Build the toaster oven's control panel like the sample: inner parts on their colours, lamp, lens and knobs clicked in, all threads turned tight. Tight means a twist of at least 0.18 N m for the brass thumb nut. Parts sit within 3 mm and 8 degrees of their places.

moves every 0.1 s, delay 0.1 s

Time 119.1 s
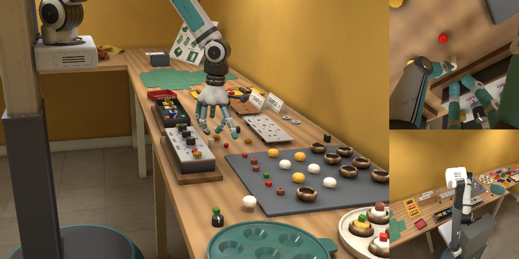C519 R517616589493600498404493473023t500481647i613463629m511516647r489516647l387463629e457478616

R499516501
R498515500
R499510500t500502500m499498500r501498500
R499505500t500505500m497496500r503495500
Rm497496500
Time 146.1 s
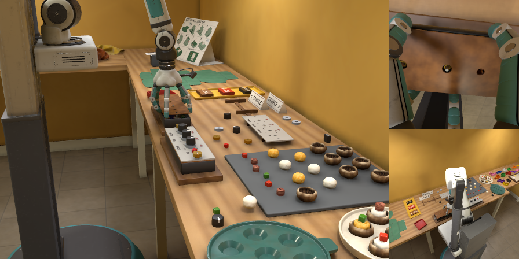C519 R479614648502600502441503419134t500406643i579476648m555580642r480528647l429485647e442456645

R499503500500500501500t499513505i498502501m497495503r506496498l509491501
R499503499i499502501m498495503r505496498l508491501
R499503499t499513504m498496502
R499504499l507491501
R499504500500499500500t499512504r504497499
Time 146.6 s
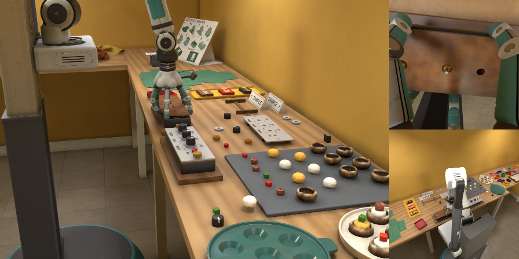C519 R479616648500600502441501419135t500406644i579475648m556580642r479528647l428485647e444457645

R500504500
R500505500500500500500i498501500m498497502
hold
R500503500501500500500l507492501
hold
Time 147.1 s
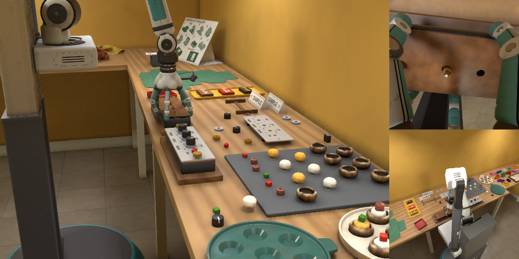C519 R479617648500600501441501419137t500406643i580475647m556580642r478530647l427485647e445458646

hold
R500500499i498502501
R500498498
hold
R501499499
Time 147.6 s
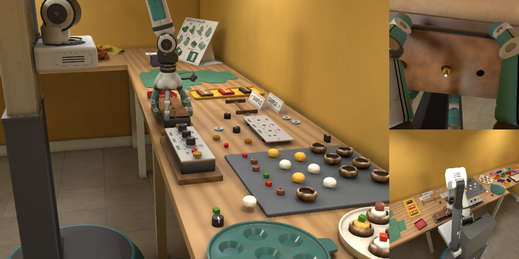C519 R479617648499600502442501419137t500406643i579475647m556580642r478530648l427484647e445458645

R501499500
R501499501
R500499501
hold
R499499501
R498499500
hold
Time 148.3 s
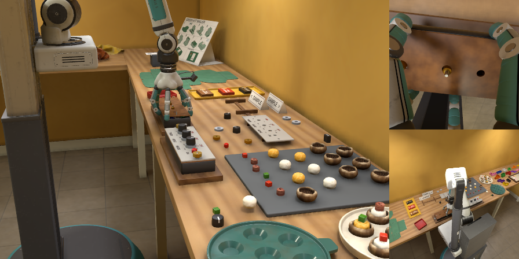C519 R479617648499600502441501419137t500406644i580476647m557580642r478531648l427484647e445458646

R498499499
R498499498
R499499498
Rm498498501
R500499499
hold
R500499500
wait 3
R500500500
R500501500
R499502499
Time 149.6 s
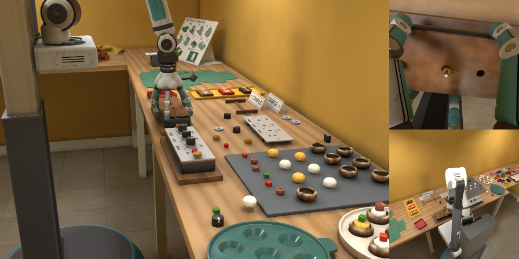C519 R479617648499600502442501419137t500406644i580475647m556580641r478530648l427484647e445458646

R499502499
hold
hold
R500500498
R500498498
R501498498
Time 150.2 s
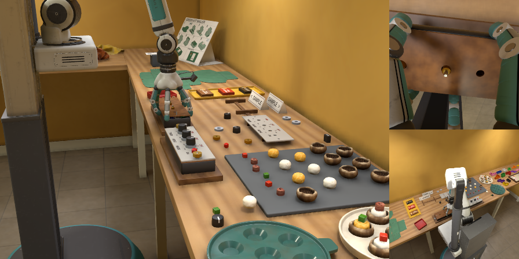C519 R479617648499600502442501419136t500406644i580475648m556580642r478530648l427484647e445458645

R502499499500499500500
R501499500500500500500
R500499501
R500499502500501500500
R499499501
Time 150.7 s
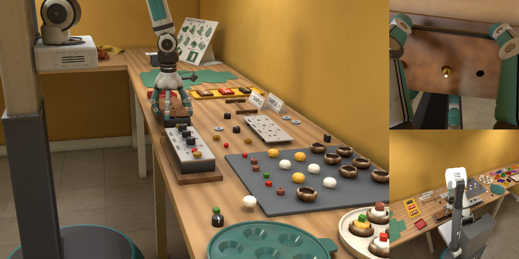C519 R479617648499600502442501419137t500406644i579476648m556580642r478531648l427484647e445458646

R498499501
R498499500
R498499499
R497499499
R498499498
R498499498500501500500
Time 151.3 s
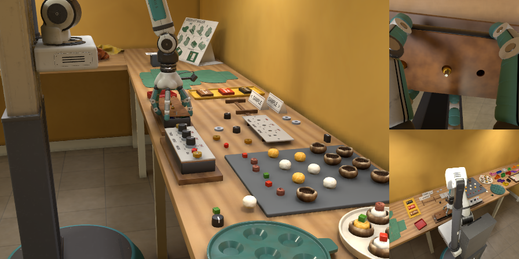C519 R479617648499600502441501419137t500406644i580475647m557580641r478530648l427484647e445458646

R499499498
R500499498500500500500
R500499499
R500499500
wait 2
R499500500
R499501500
hold
R499502499
hold
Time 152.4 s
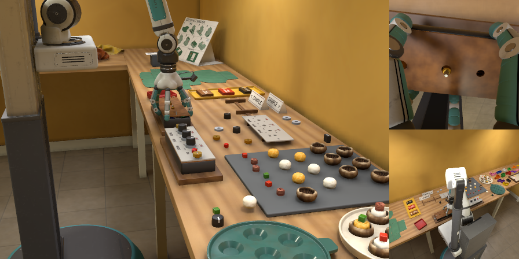C519 R479617648499600502441501419136t500406644i580475647m557580642r478530648l427484647e445458646

hold
R499500500500500500500t500509503i499501500m499499501r504496498l505498500
R499499500t500503501r501499499l502498500
R499499499t500499500i501500500m500500499r499500500l500499500
Rl499499500
Rt500499500i501499500m501501499r500501500
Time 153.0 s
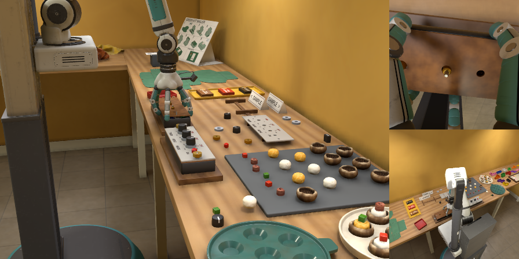C519 R479617648499600502441501419138t500405643i580475647m557580641r478531648l426485646e445458645

R499499500i501499500m501502499r500501500l499498500
Rt500498500i503499500m502503498r499503500l497497501
Ri507498498m505506495r496506499l491493500
Ri509496496m507509493r492510499l488489500
Rt500499499i511496493m509510491r489514499l490490498
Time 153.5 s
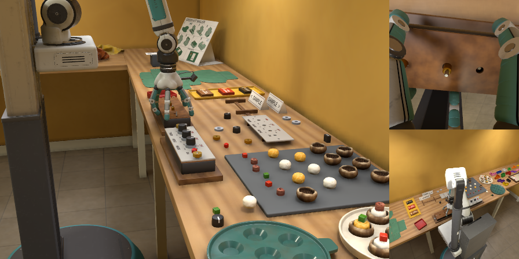C519 R479617648499600502441501419147t500402643i586473646m560585638r475535647l419480647e445458646

Rt500497497i512495492m508509492r488516499l492493496
Rt500493495i512496491m505506495r487518500l492495495
Rt500491494i512496492r487518500l490495494
Rt500495496i507497495r489516500l493497495
Rt500500499i503499498r491512499
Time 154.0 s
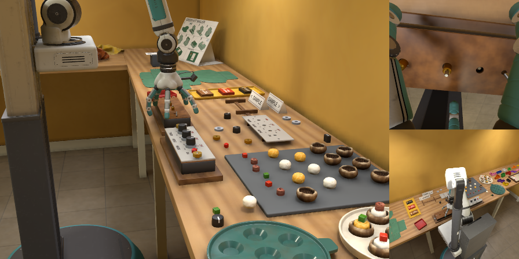C519 R479617648499600502441501419158t500394637i603467635m569595629r456560647l405469641e445458646

Rt500503501i499500500r493510499
R499499499t500503502i498501501r493509498
R499494499i498501501r493509496
R500488499500499499500i498501502r494509495
R503481499500496499500i497501502r494509493
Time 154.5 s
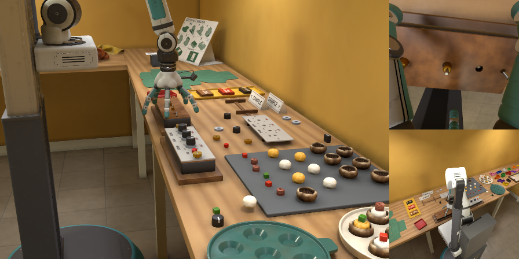C519 R479615648499600502442501419158t500397638i602467635m569595629r445576644l402468639e444458645

R507478499500491500500i497501503r496506495
R520483498500478500500i497501502
R533491497500463499500i498501502
R543497496500454499500m500499501
R549498495500451499500m499498501
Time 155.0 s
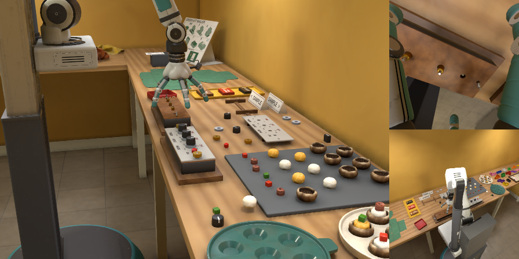C519 R490608648500600502480502402158t500397638i599468638m569595629r440583639l402468639e440455645

R551499495500449499500m498498502
R551499495500449499500m498498502
R551499495500449498500m498498502
R551499495500449498500m498497502
R551499495499449498500m498497502
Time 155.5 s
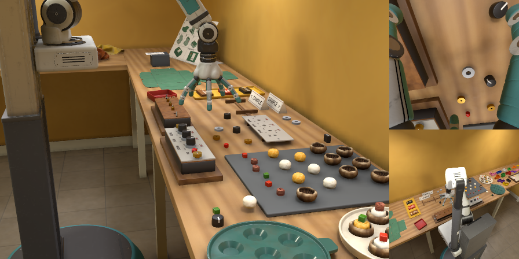C519 R518608645500600502568501427158t500397638i598468639m567592632r440583639l402468639e452465644

R551500495499449499500m498497502
R551500495499449499500
R551499495499449499500m498497502
R551501496499449498500
R550508496499448498500m498497502
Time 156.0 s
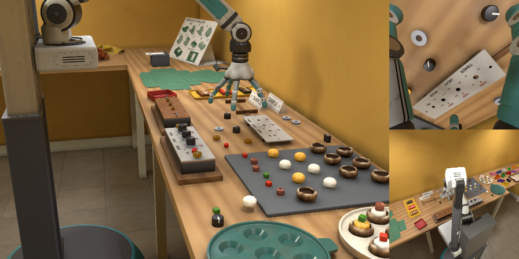C519 R546608643500600500599500514158t500397638i598468639m564588634r440583639l402468639e464480643

R547516496499451499500m498497502
R540525496499457499500m498497502
R529528497500467499500m498498502
R515522499500481499500m499498502
R506512500500492498500
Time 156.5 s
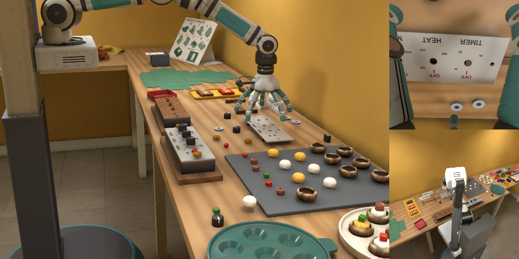C519 R567619642500600500562500579158t500397638i598468639m561584637r440583639l402468639e475508642

R501504500
hold
hold
R499501500
R499504501
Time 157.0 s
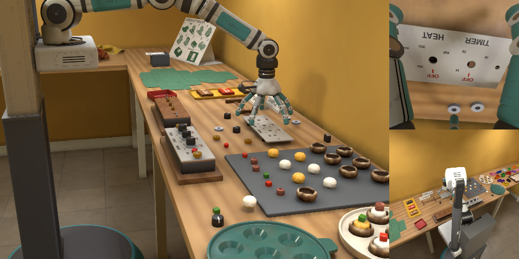C519 R568622642502600500559499581158t500397639i598468639m561583638r440583639l402468639e476512642

R499508501
R499511500
R498509500
R498505500t500502501i497501502m499499501r501499501l501500501
R498503500t500505503i494502504m497496503r503496503l504501503
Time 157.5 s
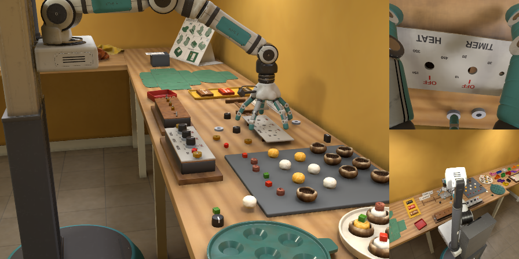C519 R568626642502600500559499581158t500397639i598468639m561583638r440583639l402468639e477515642

hold
R499500499t500504502i495501503m497497503r502496503l505502503
Rt500502502i495501503m498497503r502497503l505502503
Rt500502502i495501503m498497503l504501503
Rt500502502m497496503r503496503l503501503
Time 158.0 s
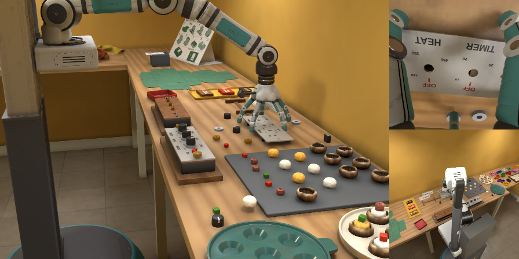C519 R568627642502600500559499581158t500403642i591470644m558579642r443579643l408470643e477516642

Rt500504502i496502502m496495503r504495503l504501502
Rt500499499i496502502m496495503r504495503l507502503
Ri496501501m500499500r503496502l507502502
Ri496501501r502497501l505501502
R499499500i494502500r503496500
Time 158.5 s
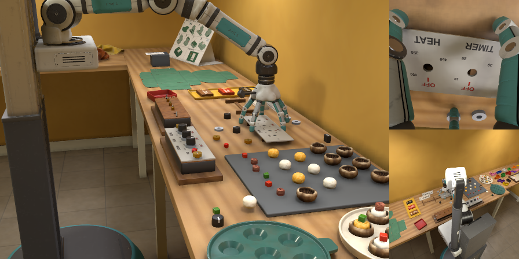C519 R568627642502600500559499581158t500402642i584473646m556576644r448572646l414473646e477516642

Ri495502500m500501500r503495500l506501501
Ri495502500r503496500
Ri495501500m500501500r503496500l506501501
Ri495501500r503496500l506501501
Ri501500500r503496500l506501501
Ri501500500r503496500l506500501
Rr503496500l506500501
Rr503496500l506500500
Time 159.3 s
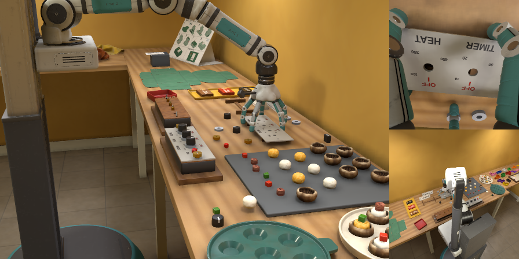C519 R568627642502600500559499581158t500401642i578475646m556577644r455562647l420476646e477516642

Rr503496500l506500500
Rr503496500l507500501
Rr503496500l508500501
Rr503496500
Rr503496500l508500501
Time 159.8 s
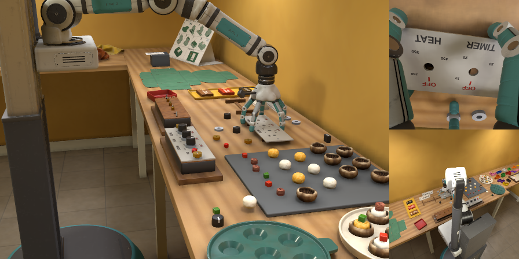C519 R568627642502600500559499581158t500401641i578474646m556577644r459556646l422477646e477516642

Rr503496500l508500501
Rr503496500
Rr503496500l508500501
Rr503496500
Rr503496500l508499501
